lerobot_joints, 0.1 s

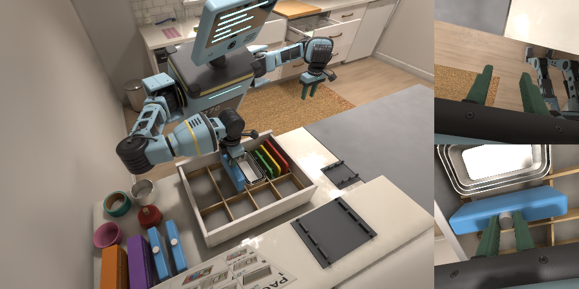R joints 122 38 -86 121 -81 94 1, 403 -135 153, 0 0 -100, 99 -14 0, 20. L joints 132 91 -83 136 107 -107 39, 300 390 196, 0 0 -100, -14 -99 0, 41. Torso joints 424. Base. Camera 825 -419 802, -60 32 -73, 52 85 -6
{"right_j1.pos": 122.2, "right_j2.pos": 38.3, "right_j3.pos": -86.5, "right_j4.pos": 120.8, "right_j5.pos": -80.9, "right_j6.pos": 94.0, "right_j7.pos": 1.0, "right_grip.pos": 18, "left_j1.pos": 131.6, "left_j2.pos": 90.7, "left_j3.pos": -82.8, "left_j4.pos": 135.6, "left_j5.pos": 107.5, "left_j6.pos": -106.8, "left_j7.pos": 39.3, "left_grip.pos": 37, "t1.pos": 423.6, "forward.pos": 0.0, "left.pos": 0.0, "turn_left.pos": 0.0}

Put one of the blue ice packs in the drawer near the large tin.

{"right_j1.pos": 120.5, "right_j2.pos": 37.9, "right_j3.pos": -87.5, "right_j4.pos": 120.9, "right_j5.pos": -83.1, "right_j6.pos": 92.9, "right_j7.pos": 1.3, "right_grip.pos": 0, "left_j1.pos": 131.5, "left_j2.pos": 90.8, "left_j3.pos": -82.8, "left_j4.pos": 135.7, "left_j5.pos": 107.5, "left_j6.pos": -106.8, "left_j7.pos": 39.3, "left_grip.pos": 37, "t1.pos": 423.6, "forward.pos": 0.0, "left.pos": 0.0, "turn_left.pos": 0.0}
